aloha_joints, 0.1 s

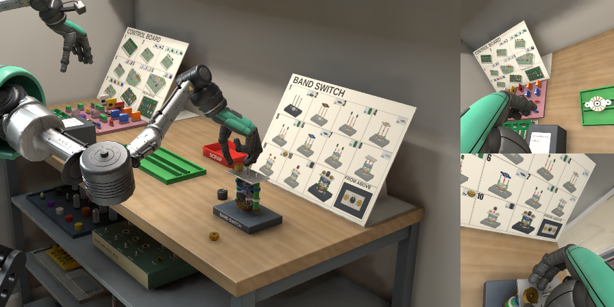R joints -44 65 73 113 51 -92 56, 352 -615 982, 0 1 -100, 45 -90 -1, 24, tips 15 27 124, 24 67 125, 6 66 125, -9 40 66, -21 39 59. L joints 121 13 -81 90 -105 95 -105, 506 -67 1127, 0 0 -100, -100 0 0, 96, tips 15 12 123, 21 -106 124, 4 -106 125, -13 -107 122, -28 -104 102. Torso joints 212. Base. Camera -989 -1151 1525, 87 36 -34, 39 -92 1
[2.108, 0.224, -1.413, 1.569, -1.837, 1.663, -1.829, 1.00, 0.015, 0.012, 0.123, 0.021, -0.106, 0.124, 0.004, -0.106, 0.125, -0.013, -0.107, 0.122, -0.028, -0.104, 0.102, -0.770, 1.140, 1.278, 1.977, 0.889, -1.607, 0.985, 0.25, 0.015, 0.027, 0.124, 0.024, 0.067, 0.125, 0.006, 0.066, 0.125, -0.009, 0.040, 0.066, -0.021, 0.039, 0.059, 0.212, 0.000, 0.000, 0.000]

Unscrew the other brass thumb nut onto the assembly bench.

[2.108, 0.224, -1.414, 1.570, -1.837, 1.663, -1.829, 1.00, 0.015, 0.012, 0.123, 0.021, -0.106, 0.124, 0.004, -0.106, 0.125, -0.013, -0.107, 0.122, -0.028, -0.104, 0.102, -0.773, 1.130, 1.258, 1.981, 0.879, -1.586, 0.992, 0.19, 0.015, 0.031, 0.124, 0.024, 0.064, 0.125, 0.006, 0.061, 0.125, -0.009, 0.040, 0.065, -0.021, 0.039, 0.059, 0.212, 0.000, 0.000, 0.000]
